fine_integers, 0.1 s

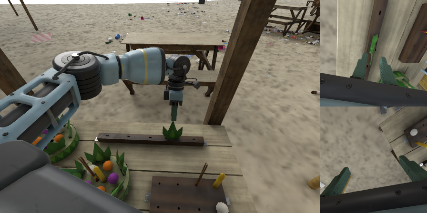R 325 -327 336, 0 0 -100, 0 100 0, 110. L 551 137 148, -28 -9 -96, -90 -33 29, 28. Base. Head 23 42. Camera 153 32 569, 68 29 -67, 39 -92 0
32480,-32710,33589,-12,31389,20,11000,55130,13652,14762,23694,-16605,-2564,2756,0,0,0,3957,7343

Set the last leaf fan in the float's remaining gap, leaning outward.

32514,-32681,33558,-13,31391,17,11000,54541,13460,12753,23690,-16608,-2562,2756,3,4,0,3961,7344
